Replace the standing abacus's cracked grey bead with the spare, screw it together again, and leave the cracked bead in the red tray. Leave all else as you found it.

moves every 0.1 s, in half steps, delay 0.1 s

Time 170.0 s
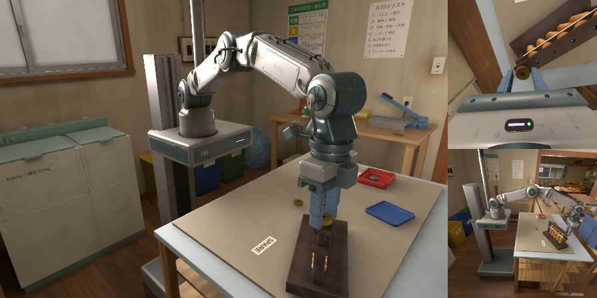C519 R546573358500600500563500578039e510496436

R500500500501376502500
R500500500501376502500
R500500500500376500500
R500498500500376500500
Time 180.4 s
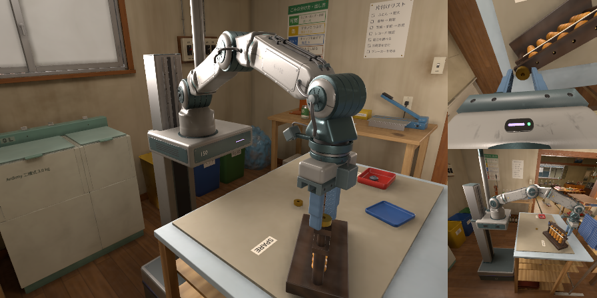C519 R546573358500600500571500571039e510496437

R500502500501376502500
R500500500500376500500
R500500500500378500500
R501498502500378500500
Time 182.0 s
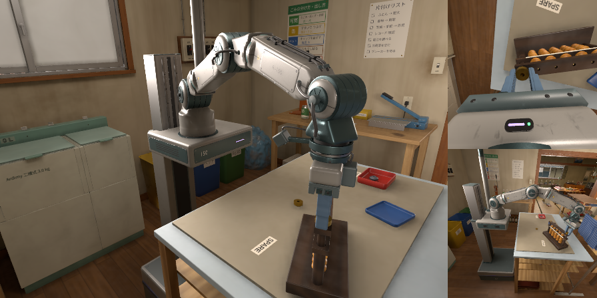C519 R546574358500600500564500577027e510496436

R499500498498624501500
R499500498498624501500
R499500498498624501500
R499500498498624501500
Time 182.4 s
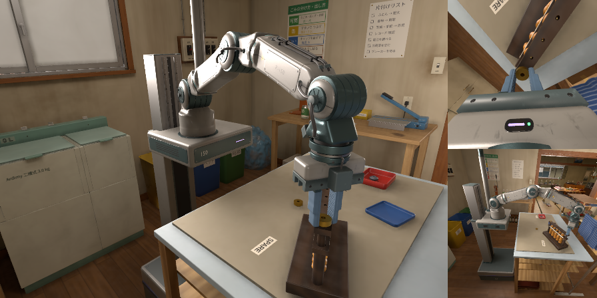C519 R546574358500600501600500499027e514496438

R499500498498624501500
R499500498498624501500
R499500498498624501500
R499500498498624501500
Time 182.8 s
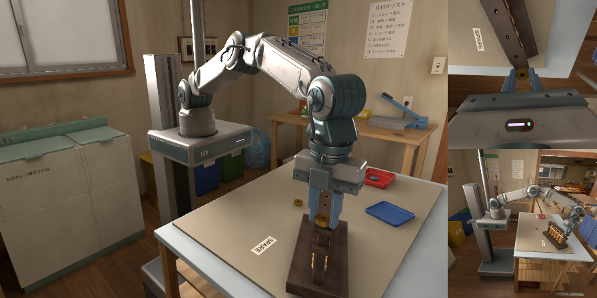C519 R546574358501600500561500421027e517497439

R499500498498624501500
R499500498498624501500
R497500499498624501500
R497500499498616501500
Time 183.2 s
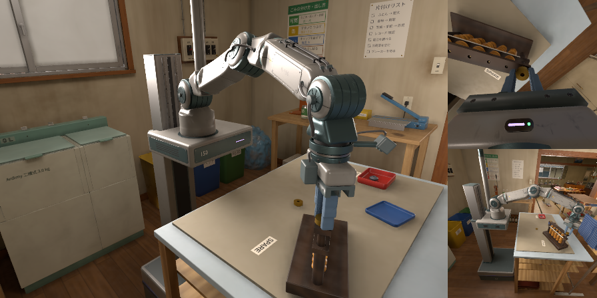C519 R546574358500600500487500401027e519498440

R497500499498574501500
R497500499500530500500
hold
hold
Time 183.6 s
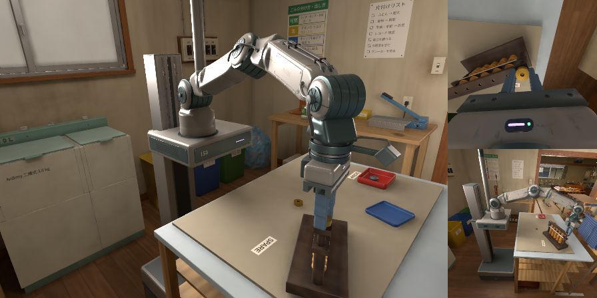C519 R546574358500600500438500421027e521499441

R499500498500526500500
R500500500500544500500
R500500500500536500500
hold
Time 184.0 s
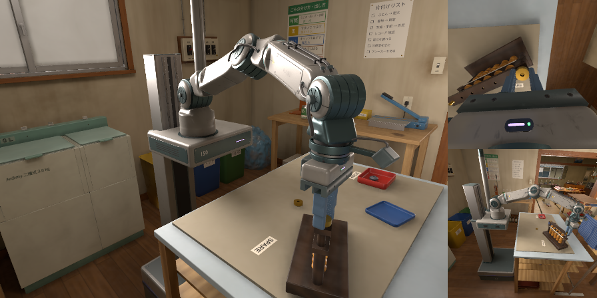C519 R546574358500600500425500433027e522499441

hold
hold
R497500499500506500513
hold
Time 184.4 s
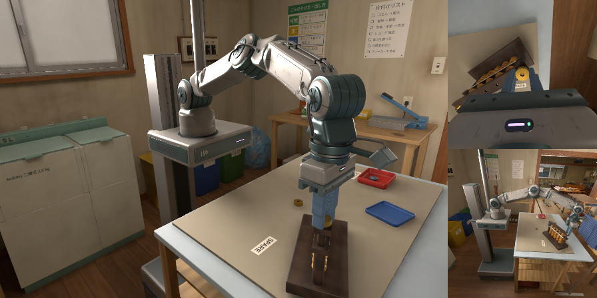C519 R546574358500600500424500435027e522499441

hold
hold
R501492502
R502478503
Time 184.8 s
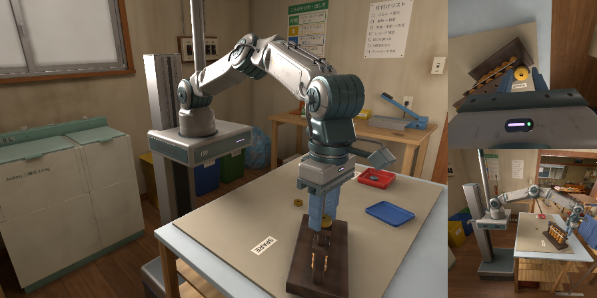C519 R545573358500600500422500437040e522499441

R505468520498494501506
R509464551500482500500
R513468582500460500500e527414570
R516474602501434502500
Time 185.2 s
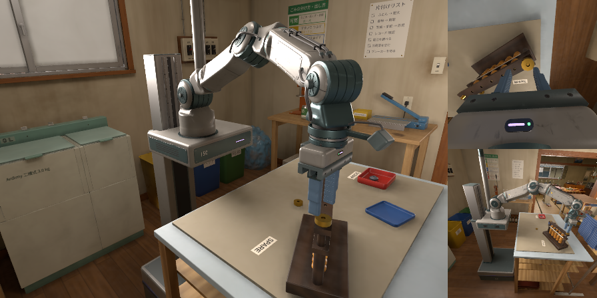C519 R547567367501600499432500427046e525487450

R518484610501414502500
R519490612500402500500
R516496611500398500500
R517502613501396502500
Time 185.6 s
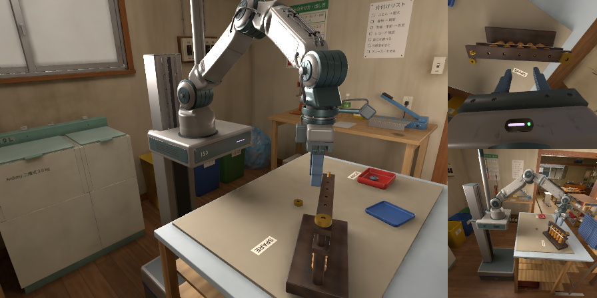C519 R550564388501600499484499401046e525473463

R519510612501396502500
R520516609503398501500
R517524608503398501500
R518534606501398502500
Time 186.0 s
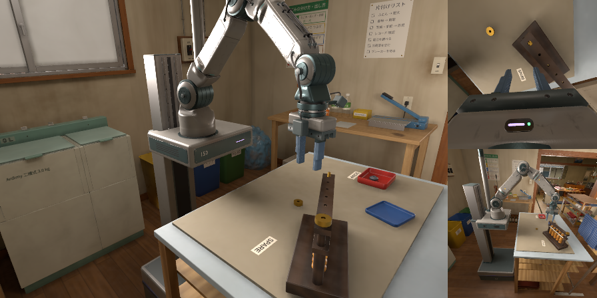C519 R554568414500600500563500422046e519458477

R517544601500396500500
R516556595501396502500
R512570584501398502500
R513582574503398501500
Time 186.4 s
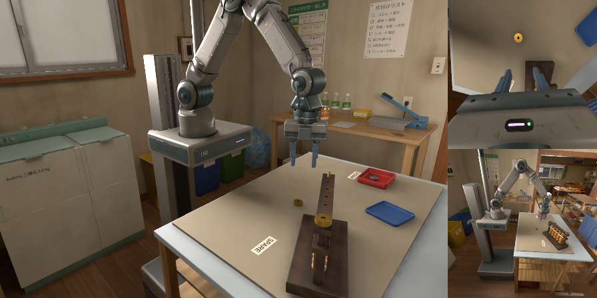C519 R557579434500600499599500487046e518456479

R509592559502404499500
R505598541500416500500
R503592526500440500500
R503578512500466500500
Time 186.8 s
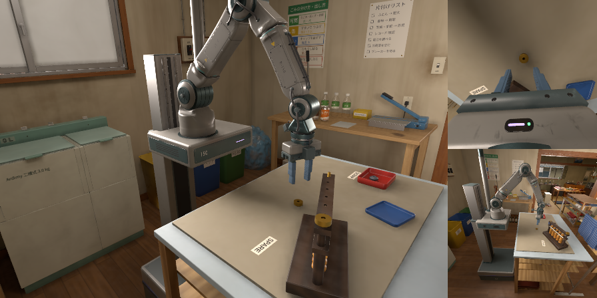C519 R559597443500600500591500542046e522462474

R500556504500486500500
R501532502
R500516500
hold
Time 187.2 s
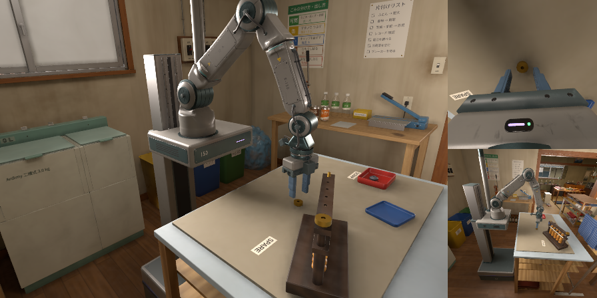C519 R559607444500600500586500551046e528470469

R499504498
hold
hold
hold
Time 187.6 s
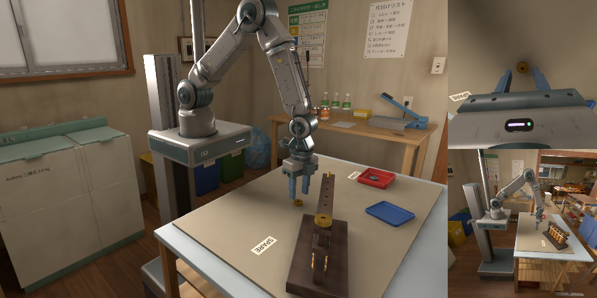C519 R559608444500600500586500550046e528470468

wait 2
R500516500502498499500
R500532500
R501534497
R502526499
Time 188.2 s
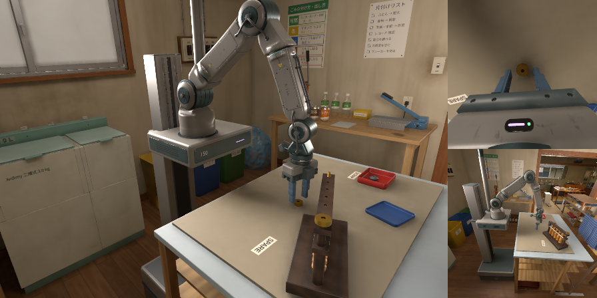C519 R559613444500600501586500551046e529474466

R500516500
R500510500
R500504500
hold
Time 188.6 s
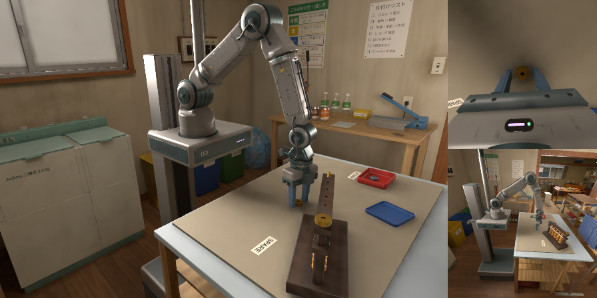C519 R559615444500600500586500551046e531476465

R500500500500500500465
R500500500
hold
hold
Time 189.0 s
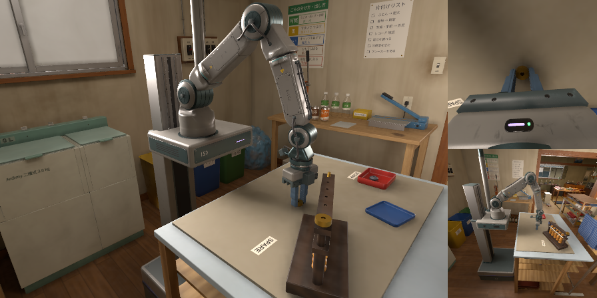C519 R559615444500600500586500551027e531476465

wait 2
R500480500500498500500
R500460500500490500500
R501440495500462500500
R502430487500430500500
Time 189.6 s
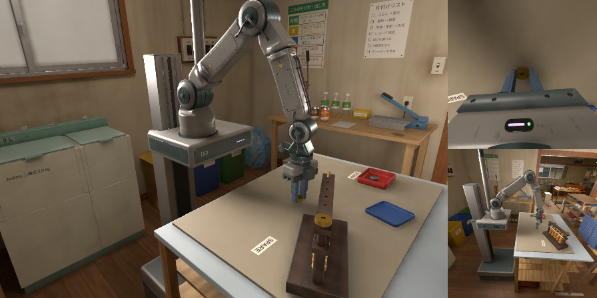C519 R559608444500600500579500561027e527471467

R502430480500408500500
R504436479500398500500
R505442476500396500500
R505444474500394500500e442486471
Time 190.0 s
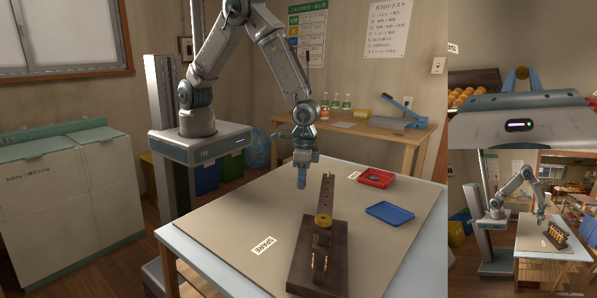C519 R560594440500600500520500598027e514464464

R506446471500394500500e442492469
R507446468500394500500
R509450467500394500500
R509450464500392500500
